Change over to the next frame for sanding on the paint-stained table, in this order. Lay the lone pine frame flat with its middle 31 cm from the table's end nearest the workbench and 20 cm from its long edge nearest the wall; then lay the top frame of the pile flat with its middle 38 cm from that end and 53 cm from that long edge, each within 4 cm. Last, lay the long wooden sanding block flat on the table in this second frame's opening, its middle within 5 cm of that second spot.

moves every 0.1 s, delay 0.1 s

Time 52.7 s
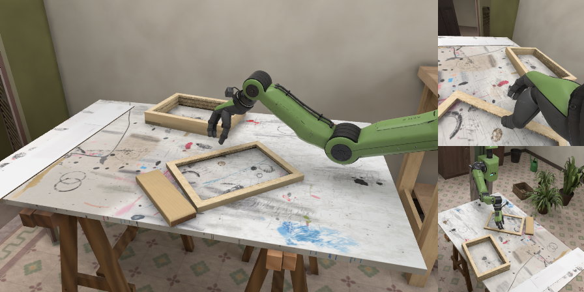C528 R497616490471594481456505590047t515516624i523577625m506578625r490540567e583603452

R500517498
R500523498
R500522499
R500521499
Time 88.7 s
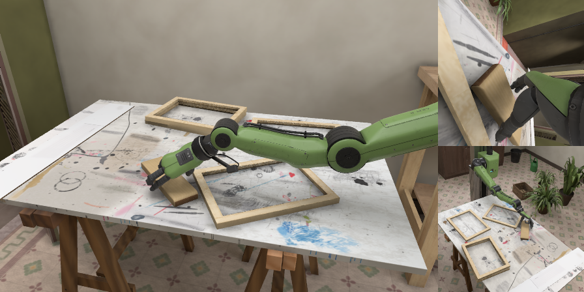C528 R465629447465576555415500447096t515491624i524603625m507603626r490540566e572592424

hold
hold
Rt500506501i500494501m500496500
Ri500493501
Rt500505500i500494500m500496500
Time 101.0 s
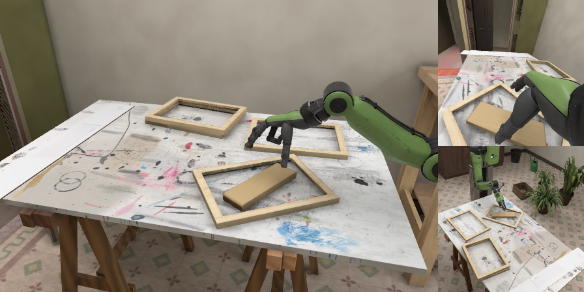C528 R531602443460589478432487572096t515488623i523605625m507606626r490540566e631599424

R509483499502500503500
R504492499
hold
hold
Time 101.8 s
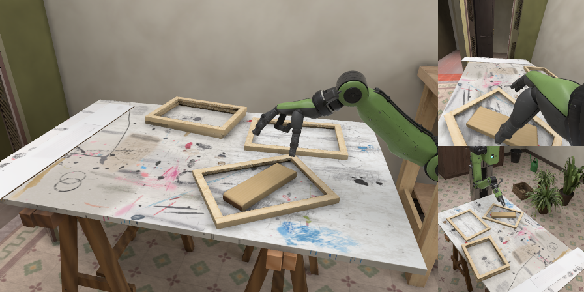C528 R534596443457588480432483572096t515488623i523605625m507606626r490540566e633599424

hold
hold
hold
hold
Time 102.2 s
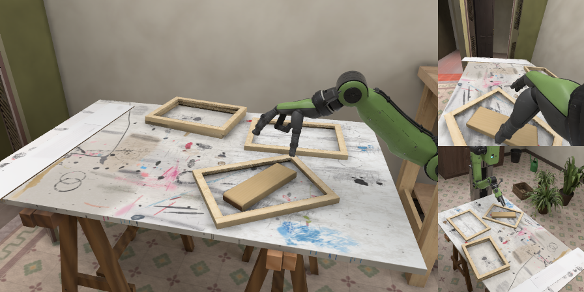C528 R534596443457588480432483572096t515488623i523605625m507606626r490540566e633599424

done
